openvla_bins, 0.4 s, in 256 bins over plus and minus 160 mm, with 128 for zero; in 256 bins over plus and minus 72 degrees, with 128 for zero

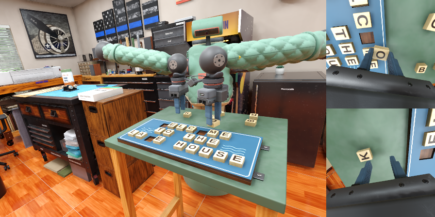R 82 3 782, 9 95 29, -51 30 -81, 46. L 182 41 597, 10 95 31, 81 -26 53, 35. Base. Camera 297, -10 -95 -30

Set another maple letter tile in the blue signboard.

151 124 146 128 126 127 107 98 137 125 125 101 120 56 128 128 128
